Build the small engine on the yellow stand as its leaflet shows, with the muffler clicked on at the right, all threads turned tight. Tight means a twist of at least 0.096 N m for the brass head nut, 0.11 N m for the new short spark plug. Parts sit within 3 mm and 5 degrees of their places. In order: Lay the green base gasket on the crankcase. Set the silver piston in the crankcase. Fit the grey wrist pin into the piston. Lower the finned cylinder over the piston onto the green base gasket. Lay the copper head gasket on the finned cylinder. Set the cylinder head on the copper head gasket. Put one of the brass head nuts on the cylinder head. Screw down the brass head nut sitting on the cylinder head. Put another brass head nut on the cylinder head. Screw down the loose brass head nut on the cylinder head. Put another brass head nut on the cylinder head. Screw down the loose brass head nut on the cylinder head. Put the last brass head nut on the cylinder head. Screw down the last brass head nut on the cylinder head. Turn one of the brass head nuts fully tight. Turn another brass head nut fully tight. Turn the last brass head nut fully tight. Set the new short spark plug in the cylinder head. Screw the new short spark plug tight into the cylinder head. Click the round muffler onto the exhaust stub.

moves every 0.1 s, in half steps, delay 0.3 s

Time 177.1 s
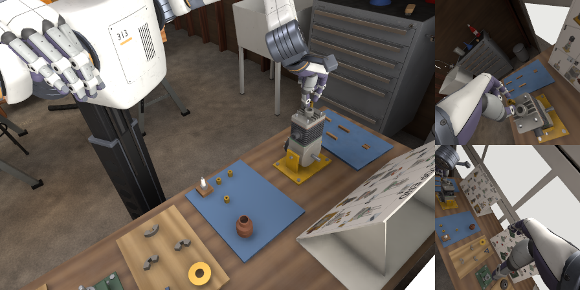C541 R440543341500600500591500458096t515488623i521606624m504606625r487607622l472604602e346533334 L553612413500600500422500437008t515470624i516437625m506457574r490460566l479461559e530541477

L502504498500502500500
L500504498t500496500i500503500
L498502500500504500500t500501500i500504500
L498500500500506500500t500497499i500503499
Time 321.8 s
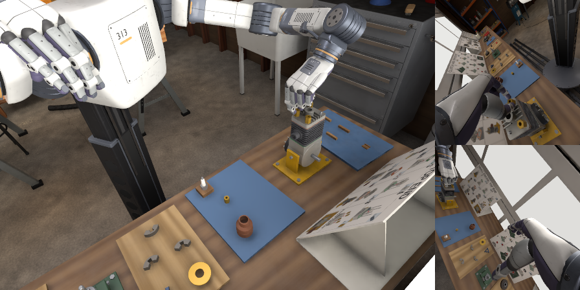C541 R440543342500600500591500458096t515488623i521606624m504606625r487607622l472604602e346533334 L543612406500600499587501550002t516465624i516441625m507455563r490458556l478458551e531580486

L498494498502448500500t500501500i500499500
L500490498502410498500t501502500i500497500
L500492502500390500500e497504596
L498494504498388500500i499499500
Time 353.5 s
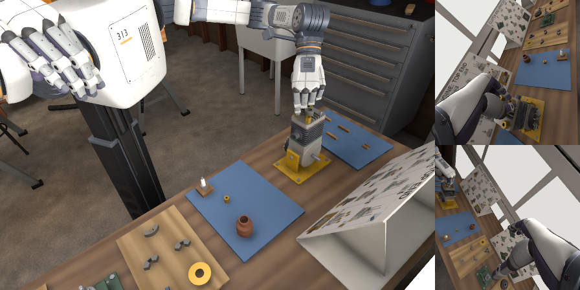C541 R440543341500600500591500458096t515488623i521606624m504606625r487607622l472604602e346533334 L543612406500600501526499597001t518465625i516442626m507455563r490458556l478459551e531582504

hold
hold
L498502500502494500500t498476490i505526488
L498500500502488500500t499490497i502511497
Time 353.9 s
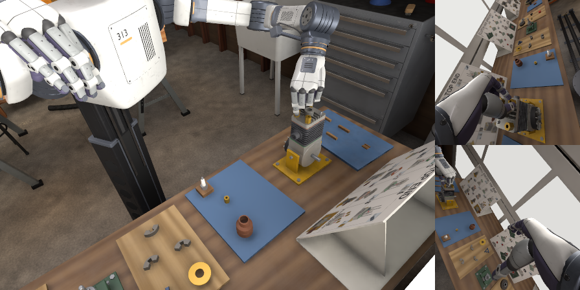C541 R440543341500600500591500458096t515488623i521606624m504606625r487607622l472604602e346533334 L543612406500600500539500592001t518465625i516442626m507455563r490457556l478458551e531582502

L498496500500484500500t500501500i500499500
L498494500500486500500t500503500i500497500
L498494500500492500500t500504500i499496500
L500496500500496500500t499505499i499494499m500502503r500501504l500500502
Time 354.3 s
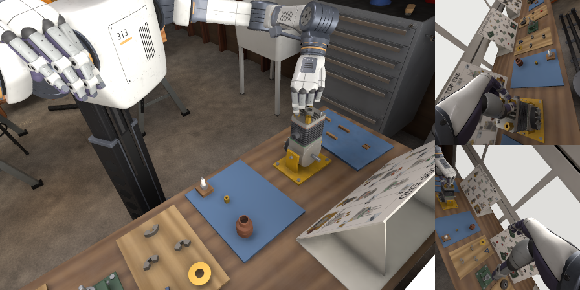C541 R440543341500600500591500458096t515488623i521606624m504606625r487607622l472604602e346533334 L543612406500600501534499594002t518465625i516441626m507455563r490457556l478458551e531582503

Lt498503500i499496499m500501504l500501503
Lt498501500i500499499m500501507r500503504l501502506
L498498500500498500500t498502500i500498500r500501505
L486484492500490500500r500501505l500500503
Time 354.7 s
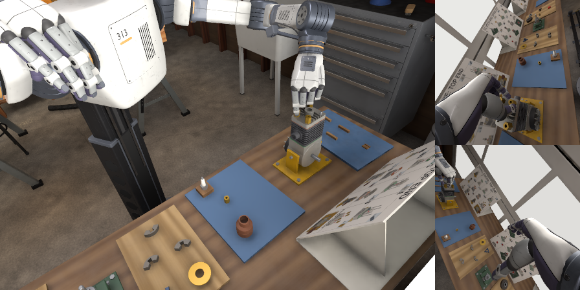C541 R440543341500600500591500458096t515488623i521606624m504606625r487607622l472604602e346533334 L542611406500600501529499596010t517471624i515435626m507456565r490458559l478459553e531582504

L472472483500478500500m499500502r500500504l500500502
L451476469500462500500m499500502l500500502
L435490460500448498500m500500502
L425498454500442498500m500500502r500500501
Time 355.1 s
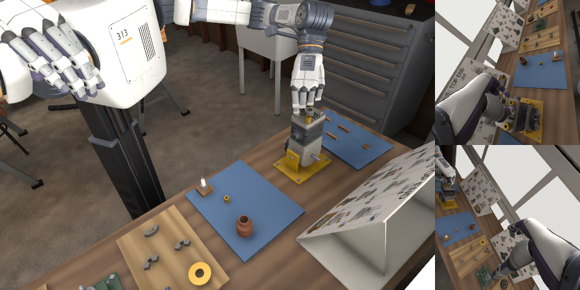C541 R440543342500600500591500458096t515488623i521606624m504606625r487607622l472604602e346533334 L540609404500600501522499598012t515472624i515433626m507456570r490460565l478460558e531581504

L427504454500442500500m500500502
L427516454500442502500m500500502
L427530454500442500500
L427550454500442500500
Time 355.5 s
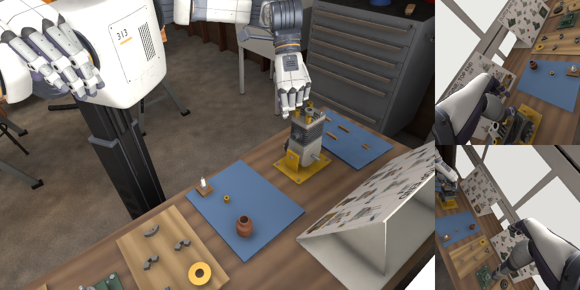C541 R440543342500600500591500458096t515488623i521606624m504606625r487607622l472604602e346533334 L528607397500600501489499599013t515473624i515433626m506457572r490460566l478460559e532579498

L429566456500442500500e482534414
L435580460500448500500
L441586464500452498500
L445592467500456500500
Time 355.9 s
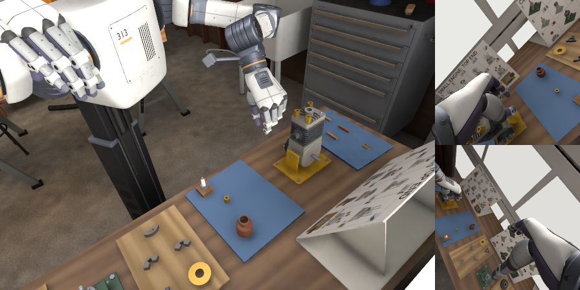C541 R440543341500600500591500458096t515488623i521606624m504606625r487607622l472604602e346533334 L511617386499600501446499584012t515473624i515433626m506457574r490460566l478460559e530585482

L445592467498456500500
L447590469500458500500e446558433
L449588469500460498500e442552434
L459572473500466498500e447542447
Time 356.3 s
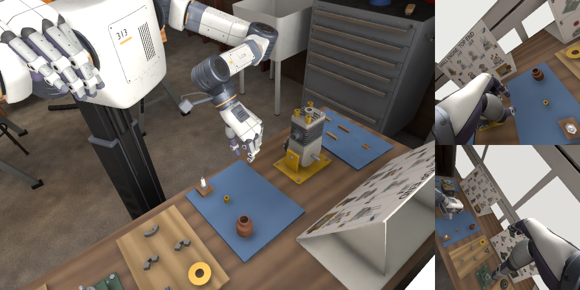C541 R440543341500600500591500458096t515488623i521606624m504606625r487607622l472604602e346533334 L501633380499600501425499566013t515473624i515433626m506457574r490460566l478460559e521597467

L468554481500474500500
L482528492500486500500
L494510498
hold
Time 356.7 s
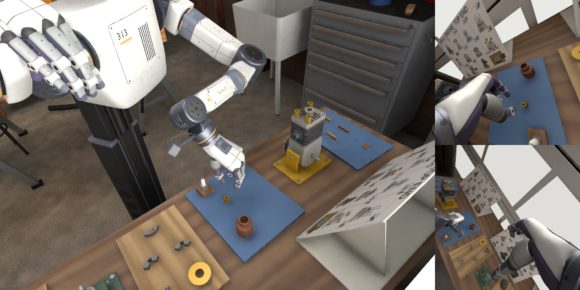C541 R440543341500600500591500458096t515488623i521606624m504606625r487607622l472604602e346533334 L490650373500600501409499542013t515473624i515433626m506457574r490460566l478460559e511606456

hold
L500516498t500499500i500501500
L500530496498498500500t500495499i500506499m500500499r500500499
L500536498t499500500i500501500m500500501r500500501
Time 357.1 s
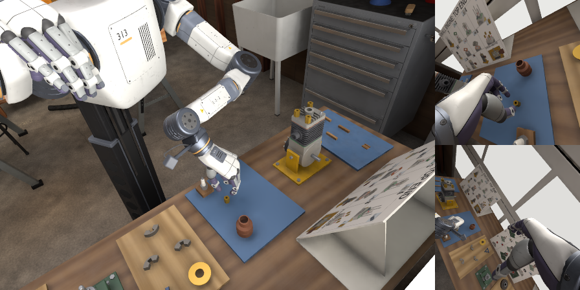C541 R440543342500600500591500458096t515488623i521606624m504606625r487607622l472604602e346533334 L490652373500600501408500540013t515473624i515433626m506457574r490460566l478460559e509607455

L500532498t500496499i500504499m499500500r500500499
L500520500t500501500i500499500m500500501r500500501
L500508500
Lt500502501
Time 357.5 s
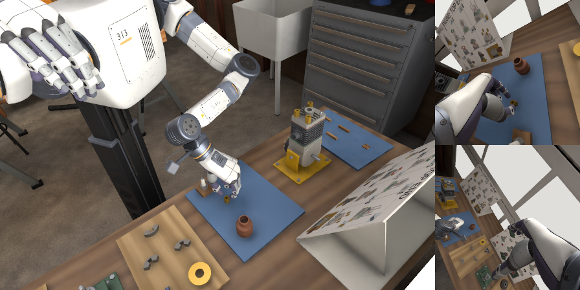C541 R440543341500600500591500458096t515488623i521606624m504606625r487607622l472604602e346533334 L490658373500600500408500539009t515470624i515436625m506457574r490460566l478460559e508610456

hold
Lt500496500i500504500
Lt500495500
Lt500495500i500504500r500500499
Lt500496500i500504500
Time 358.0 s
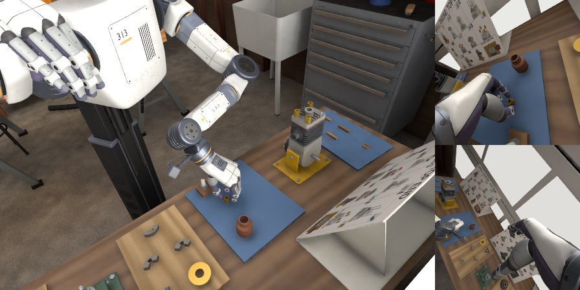C541 R440543341500600500591500458096t515488623i521606624m504606625r487607622l472604602e346533334 L490659373500600500408500539009t515470624i515436625m507457575r490460567l478460559e507610456

Lt500498500i501504500
Lt500497499i500503499m500500499
Lt501492497i501507497m500500497r500500498l501500498
Lt501488496i501510496r500500497
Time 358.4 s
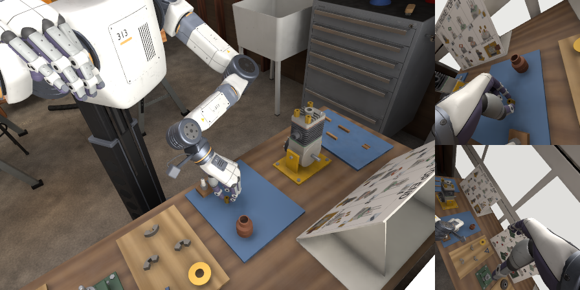C541 R440543341500600500591500458096t515488623i521606624m504606625r487607622l472604602e346533334 L490659373500600500408500539003t515466625i515440626m507457575r490460566l478460559e507610456

Lm500500497r500500497l501500497
Li502510497m500500497r500500497
Lm500500497r500500497l500500498
Lm500500497r500500497l500500498
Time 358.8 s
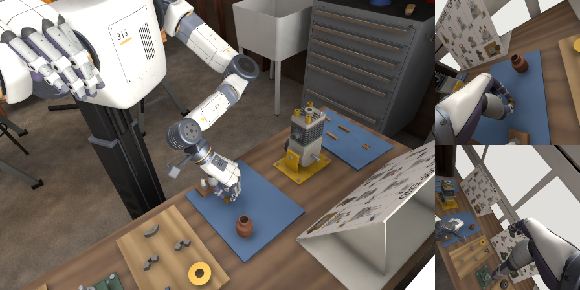C541 R440543341500600500591500458096t515488623i521606624m504606625r487607622l472604602e346533334 L490659373500600500408500539001t515465624i516441625m507457572r490460563l479460557e507610456

hold
L500494500m500500497r500499497l500499498
L504470502
L512442504500502500500m500500497r500499498l500499498e520472499
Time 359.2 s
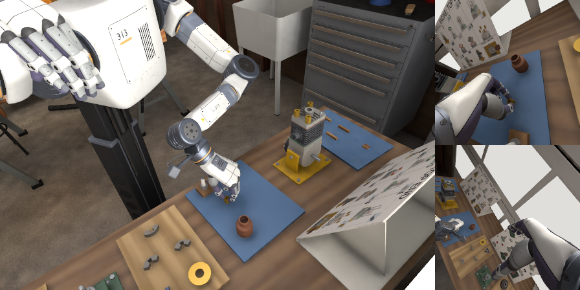C541 R440543341500600500591500458096t515488623i521606624m504606625r487607622l472604602e346533334 L490659373500600500408500539001t515465624i516441625m507456568r490460560l479460554e507610456

L526420511500504500500e534458507
L540408519502506500500t502490497m500499498r499499499l500499498
L549404523502508500500
L549404523500508500500
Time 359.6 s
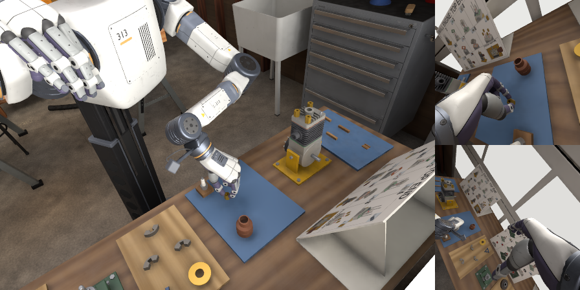C541 R440543341500600500591500458096t515488623i521606624m504606625r487607622l472604602e346533334 L491651373500600500408500540001t515465624i516441625m507456565r490459558l479459552e511605456

L549408523500508502500m500499499r500499499e539452529
L549406523500508500500e545430529
L551408523500508500500e551400531
L553408525500508500500e545398535
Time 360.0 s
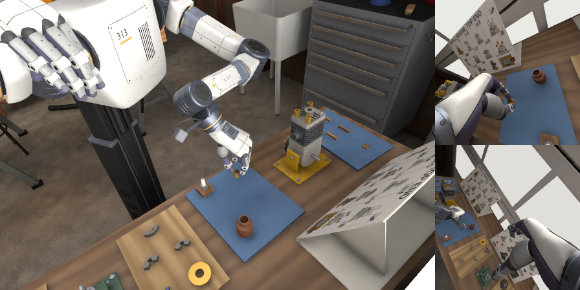C541 R440543342500600500591500458096t515488623i521606624m504606625r487607622l472604602e346533334 L501632378500600500410500545002t516465624i516441625m507455564r490458557l478458551e520596462

L561414530500508500500e537422549
L569426532500510500500e527450557
L581442538502512500500e522466567
L589456540500514502500e518476575
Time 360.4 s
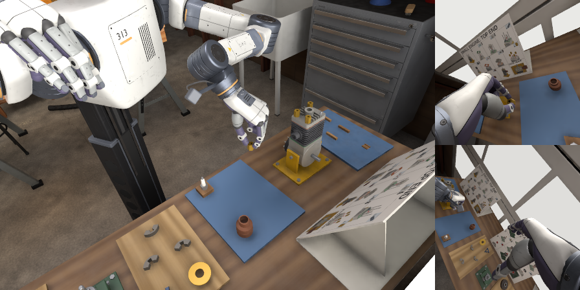C541 R440543341500600500591500458096t515488623i521606624m504606625r487607622l472604602e346533334 L513610384500600500414500550002t516465624i516441625m507455563r490458556l478458551e529578470

L595474545500514502500
L597486547500514500500e508506578
L597496547500514500500e502514568
L597500545500514500500e500510566
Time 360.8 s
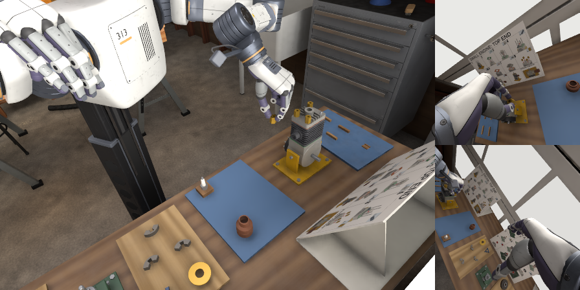C541 R440543341500600500591500458096t515488623i521606624m504606625r487607622l472604602e346533334 L528601391499600500418499557002t516465624i516441625m507455563r490458556l478458551e533572485

L595510545500514500500e498504560
L585522542500512500500
L557536528498508498500
L528544513498504498500
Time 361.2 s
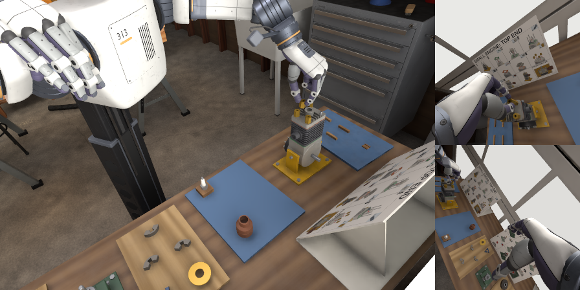C541 R440543342500600500591500458096t515488623i521606624m504606625r487607622l472604602e346533334 L548600400499600501424499565002t516465624i516441625m507455563r490458556l478458551e533574498

L508532504
L502510500
hold
hold
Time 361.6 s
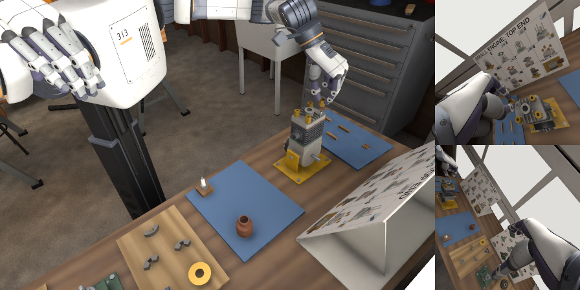C541 R440543342500600500591500458096t515488623i521606624m504606625r487607622l472604602e346533334 L559608406499600500428500569002t516465624i516441625m507455563r490458556l478458551e532578504

L498510500502500498500
L496520500
L496522500
L498514500
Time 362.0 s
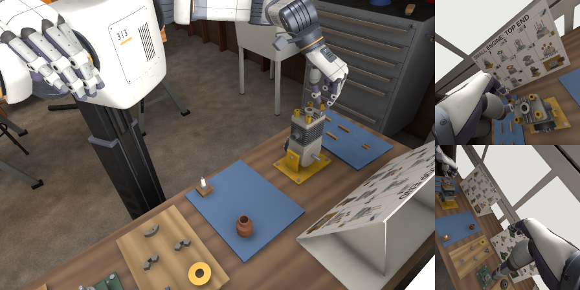C541 R440543341500600500591500458096t515488623i521606624m504606625r487607622l472604602e346533334 L559608405500600500428500569002t516465624i516441625m507455563r490458556l478458551e532578504

L500508500
hold
hold
hold
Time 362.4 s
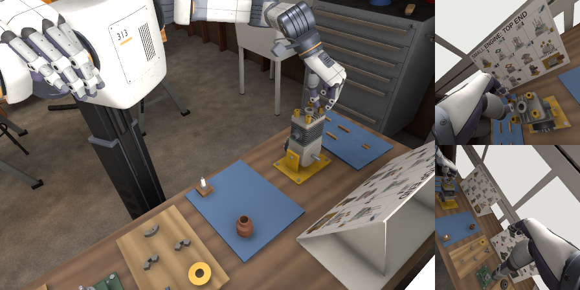C541 R440543341500600500591500458096t515488623i521606624m504606625r487607622l472604602e346533334 L558611405501600500428500569002t516465624i516441625m507455563r490458556l478458551e531579504

L502506502502542500500
L502506502502582500500
L504504504500602500500
L506502504498600502500
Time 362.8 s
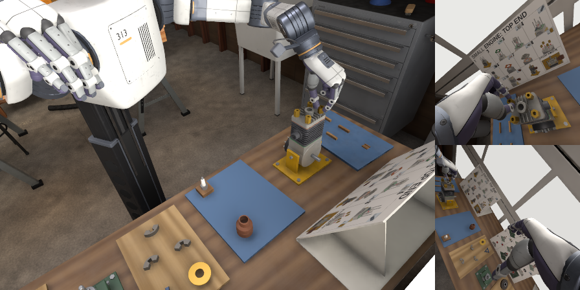C541 R440543341500600500591500458096t515488623i521606624m504606625r487607622l472604602e346533334 L558612405501600501435500576001t516464624i517442625m507455563r490458556l478458551e531579504

L508502502498602502500
L508502500500604502500
L506502500500606500500
L506502498498606500500t496493498r500499500
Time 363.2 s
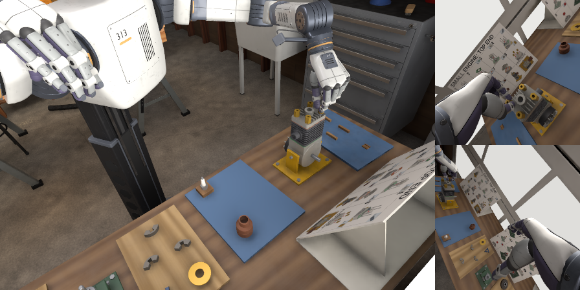C541 R439543342500600500591500458096t515488623i521606624m504606625r487607622l472604602e346533334 L558612406501600501491499600000t519463623i517444624m507455563r490458556l478458551e531580504

L506502498498606500500
L506500496500602502500
L504500494500568502500
L502500494500530500500t495494498i501509497
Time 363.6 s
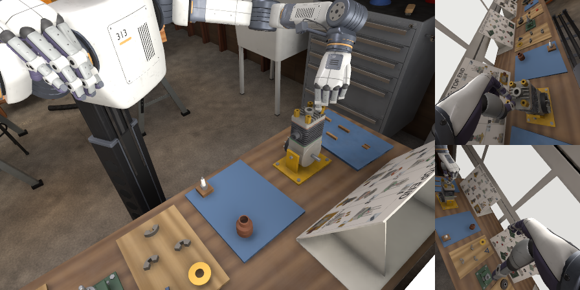C541 R439543342500600500591500458096t515488623i521606624m504606625r487607622l472604602e346533334 L558612406501600500560500580000t520462623i517444624m507455563r490457556l478458551e532578487

hold
Lt494493498
Lt495495498i501507497
Lt499498499i500503499
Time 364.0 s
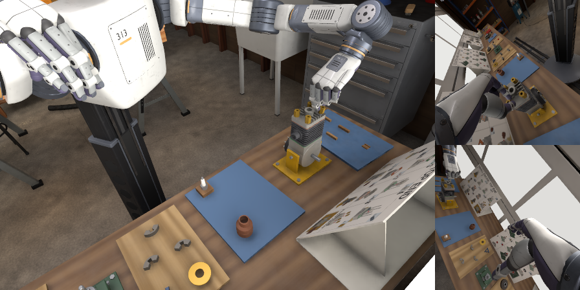C541 R440543342500600500591500458096t515488623i521606624m504606625r487607622l472604602e346533334 L558612406500600500586500550000t520462623i517443625m507455563r490457556l478458551e531575476

Lt501501500i500499500
Lt501503500i500497500
Lt499503500i500497500
hold
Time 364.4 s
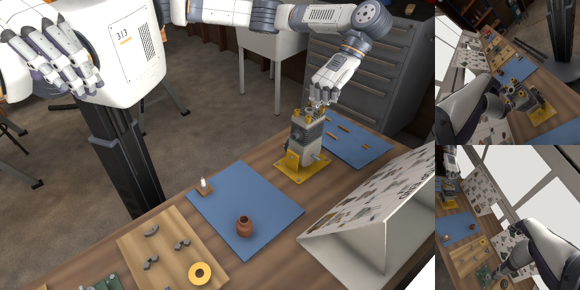C541 R440543342500600500591500458096t515488623i521606624m504606625r487607622l472604602e346533334 L558612406500600500587500550000t520463623i517443625m507455563r490457556l478458551e531575476

L500500498i500499500
hold
Lt499500500
hold
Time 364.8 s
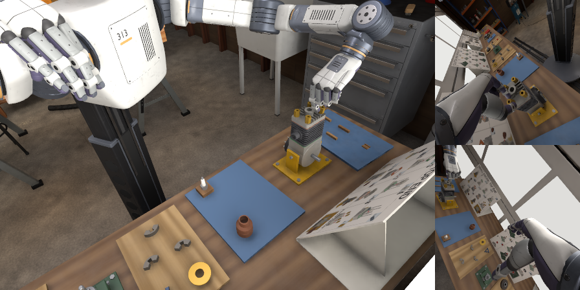C541 R440543341500600500591500458096t515488623i521606624m504606625r487607622l472604602e346533334 L558612406500600500587500550004t521466624i517440625m507455563r490457556l478458551e531574476

Lt499500500
hold
hold
hold
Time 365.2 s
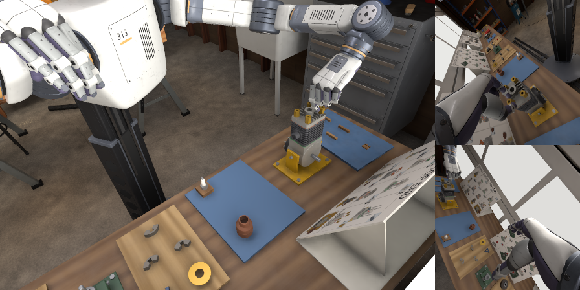C541 R440543341500600500591500458096t515488623i521606624m504606625r487607622l472604602e346533334 L558612405501600499587500550005t520467624i517439625m507455563r490457556l478458551e531574476

hold
L502498500502496502500
L504494500502486502500e502494514
L504492500502448500500
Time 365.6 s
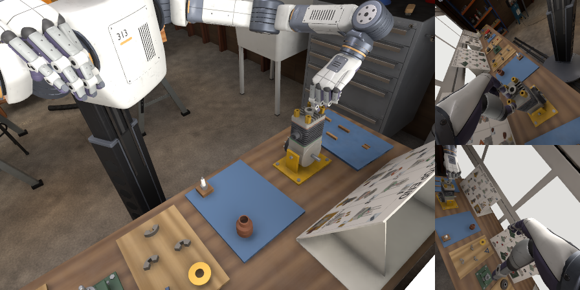C541 R440543342500600500591500458096t515488623i521606624m504606625r487607622l472604602e346533334 L558612405501600499587500550005t520467624i517439625m507455563r490457556l478458551e531574476

L502492502502410498500
L500494506500388498500
L498494504498384500500e499514614
L498496500498388500500t499501500i499499500m500501504r500502502l500502502
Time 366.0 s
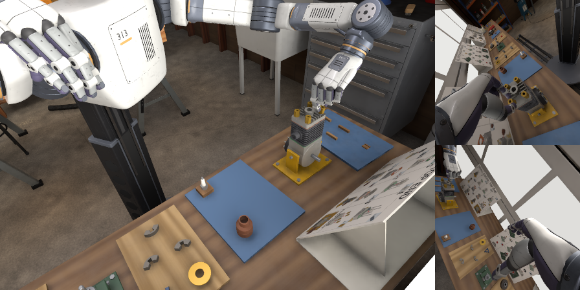C541 R440543341500600500591500458096t515488623i521606624m504606625r487607622l472604602e346533334 L559611405500600502565498576005t519467624i517439625m507455563r490457556l478458551e532576486

L498498498498394500500
L498502496498396498500t498502500m500501504r500502503l500501503e493516536
L500502498498396498500t498502500i500499500m500501505r500502503l501501503e488550502
L500504498500394500500t497502501i499499501m499501505r500500505e489558472
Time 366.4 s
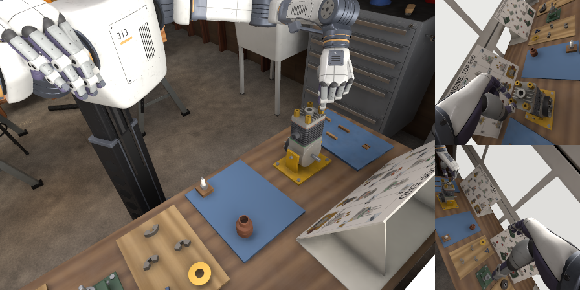C541 R440543342500600500591500458096t515488623i521606624m504606625r487607622l472604602e346533334 L559610406500600502501498600005t519467624i516438625m507455565r490458557l478459552e532577504

L502506500500388500500m499500505r500500504l501502503
L502504500500408498500m500500502r500499503
L500502498500450498500m500500502r500500502l500500502
Lm500500502r500500502
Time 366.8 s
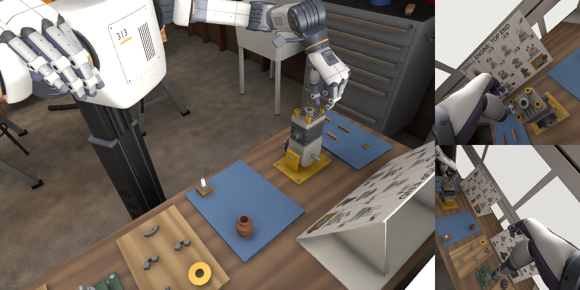C541 R440543342500600500591500458096t515488623i521606624m504606625r487607622l472604602e346533334 L559610406499600501434499575008t516470624i515437626m506457571r490460562l479461555e530586501

Lr500500502l500500501
Ll500500502
hold
L500500500500506500500
